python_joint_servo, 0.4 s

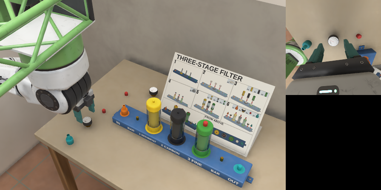R joints -92 80 120 110 -68 -66 72, 604 211 70, 0 0 -100, 99 -13 0, 66. Torso joints 504. Base. Camera -73 -448 1002, 65 36 -68, 46 -89 -3
arm.servo_j([-1.610, 1.388, 2.096, 1.914, -1.195, -1.157, 1.264])
arm.gripper.move(0.066)
torso.move(0.504)
base.move(0.000, 0.000, 0.000)

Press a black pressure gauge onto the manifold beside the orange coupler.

arm.servo_j([-1.607, 1.380, 2.102, 1.906, -1.186, -1.153, 1.263])
